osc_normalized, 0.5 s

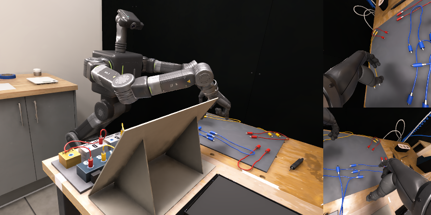R 661 -140 1004, -11 14 -98, 79 61 0, 71, tips 15 -12 123, 15 106 123, 6 43 74, -10 40 66, -21 39 60. L 561 93 981, -6 19 -98, -95 -30 0, 34, tips 15 -22 125, 24 -71 126, 6 -71 125, -10 -40 66, -22 -39 60. Base. Camera 812 -956 1292, -43 85 -32, 88 47 8

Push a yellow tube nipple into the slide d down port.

[0.002, -0.001, 0.005, 0.000, 0.000, 0.000, -0.48, 0.000, 0.000, 0.000, 0.025, 0.001, 0.007, -0.002, 0.012, 0.123, 0.000, 0.000, 0.000, 0.000, 0.000, 0.000, 0.000, 0.000, 0.000, 0.000, 0.000, 0.000, 0.29, 0.000, 0.000, 0.000, 0.000, 0.000, 0.000, 0.000, 0.000, 0.000, 0.000, 0.000, 0.000, 0.000, 0.000, 0.000, 0.000, 0.000, 0.000]
